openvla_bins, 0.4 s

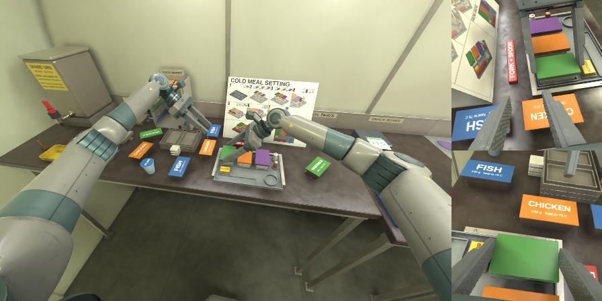R 10 6 737, -69 46 55, 16 -65 74, 94. L -89 -105 760, 70 61 37, -18 65 -74, 47. Base. Camera 543, 0 -74 -67

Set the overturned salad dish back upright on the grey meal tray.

128 128 128 128 128 128 215 128 128 128 128 128 128 93 128 128 128
